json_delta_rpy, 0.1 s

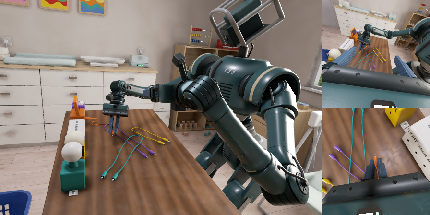R 529 -128 61, 16 51 -85, 95 -30 0, 11. L 413 157 315, 2 -96 -27, -100 -1 -1, 110. Base. Camera 641 738 476, -33 -89 -32, -94 32 9

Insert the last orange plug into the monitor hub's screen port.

{"right": {"position": {"x": 3.0, "y": -7.2, "z": 1.7}, "rotation": {"roll": 0.0, "pitch": 0.0, "yaw": -4.2}, "grip": 0.00}}
